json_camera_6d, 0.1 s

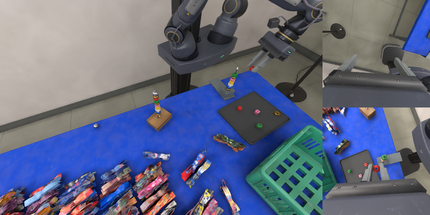R 373 -165 596, -42 61 67, -18 -78 59, 21. L 766 -496 646, 8 59 80, -86 45 -25, 110. Base. Camera 607, -8 -59 -80
{"right": {"position": [0.373, -0.165, 0.596], "rotation": [-0.888, -0.128, -0.441, -0.182, -0.784, 0.594], "gripper": 0.021}, "left": {"position": [0.766, -0.496, 0.646], "rotation": [0.510, 0.669, -0.541, -0.857, 0.450, -0.252], "gripper": 0.110}, "base": [0.000, 0.000, 0.000]}

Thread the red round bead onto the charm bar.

{"right": {"position": [0.349, -0.181, 0.597], "rotation": [-0.862, -0.055, -0.504, -0.294, -0.756, 0.585], "gripper": 0.017}, "left": {"position": [0.766, -0.496, 0.646], "rotation": [0.510, 0.668, -0.542, -0.857, 0.450, -0.250], "gripper": 0.110}, "base": [0.000, 0.000, 0.000]}
